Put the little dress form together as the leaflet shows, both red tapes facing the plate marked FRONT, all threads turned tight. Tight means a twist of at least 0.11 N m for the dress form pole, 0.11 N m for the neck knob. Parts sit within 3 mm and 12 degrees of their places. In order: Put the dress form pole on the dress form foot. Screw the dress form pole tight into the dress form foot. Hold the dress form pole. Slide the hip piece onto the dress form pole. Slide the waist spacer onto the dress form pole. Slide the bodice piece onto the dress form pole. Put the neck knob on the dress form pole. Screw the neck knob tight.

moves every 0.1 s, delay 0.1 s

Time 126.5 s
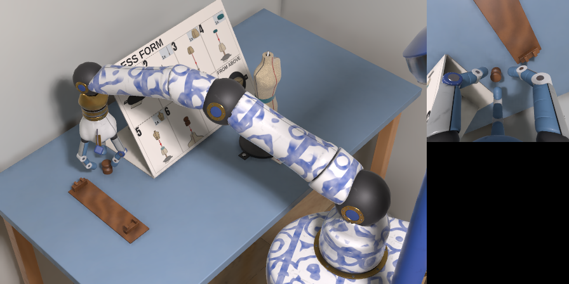C545 R429809553501600499408501539042t500471646i525514646m474514646e501738519

R500500502
hold
hold
R501503504t500501500i498499500m502499500
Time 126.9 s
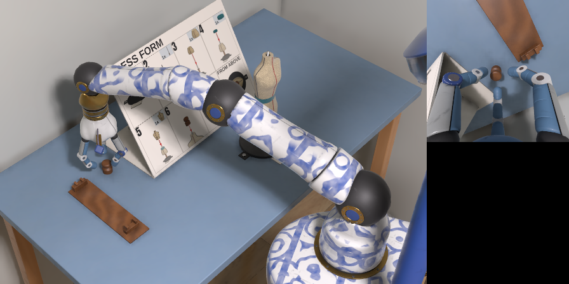C545 R429809553501600500408501539042t500471646i525514646m474514646e501738519

R502507507500499501500t500505499i493496498m507497498
R503513506t500501500i498499500m502499500
R502516503t500499501i501501501m499501501
R501515501i503502501
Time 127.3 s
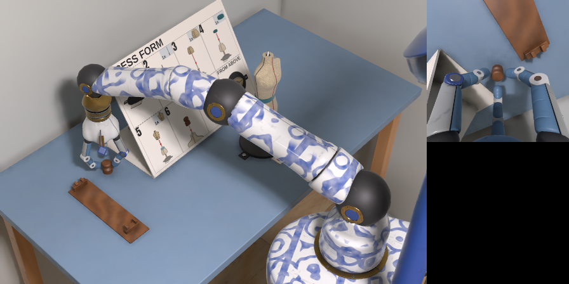C545 R430813555500600500407500538035t500474646i522512646m478513646e502739520

R500512501t500499500
R501506500
hold
hold
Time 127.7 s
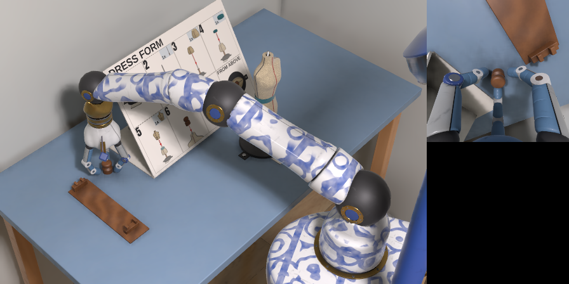C545 R430818556500600500407500538039t500472646i524514647m476514647e501740521

hold
Rt500502500i498499500m503498500
Rt500504500i496498500m505497500
Rt500504500i496498500
Rt500504500i496498500m505497500
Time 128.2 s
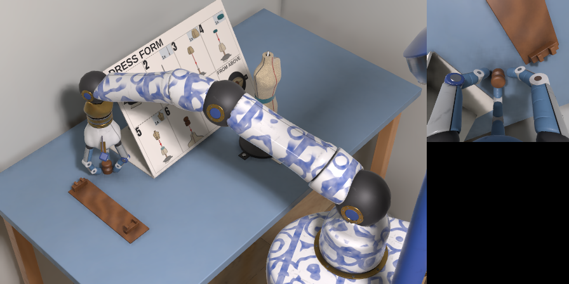C545 R430817556500600500407500538032t500476646i521512647m480512647e502740521

Rt500504500i496497500m505497500
Rt500504500i496497500m505497500
Rt500504500i496497500m505497499
Rt500504500i495498500m505497499
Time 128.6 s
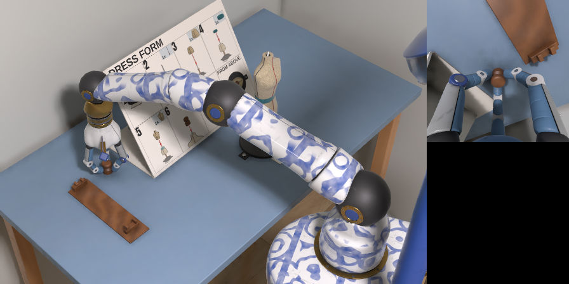C545 R430817556500600500407500538021t500481646i517509647m485509647e502740521

R500500500t500505500i499500500m501499500
Rt500504498i494497497m506496497
Rt500508496i488493493m512493493
Rt500512493i483490489m517490489
R500499500i484490491m516491490
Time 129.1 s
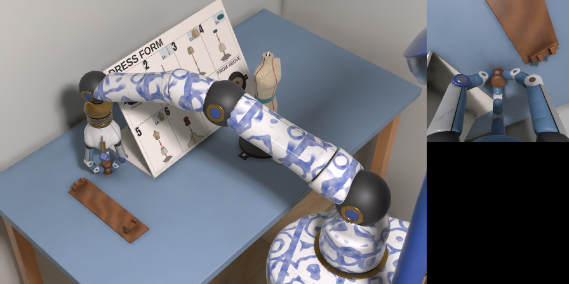C545 R430817556500600500407500538018t500482646i515509646m487508646e502740521

R499492499i485491492
R498484496m515491491
R501474488500498500500t500510495
R505466481500495500500
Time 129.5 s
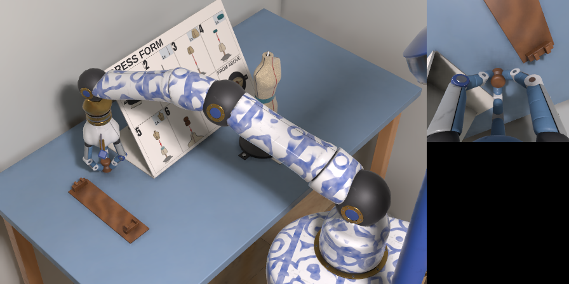C545 R429813554500600500407500538016t500483645i515508646m487508646e502736519

R510456477500489500500
R516451477500483500500
R523448481500479499500
R529448485500477499500
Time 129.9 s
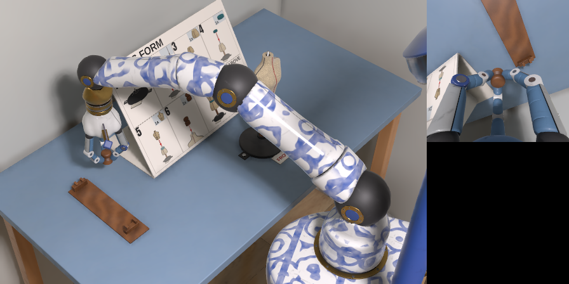C545 R433797546499600500403499524016t500483645i515508646m487507646e508723515

R533449492499477499500e535462497
R537451497499477500500e537466499
R540454503499476500500
R543457505500476499500
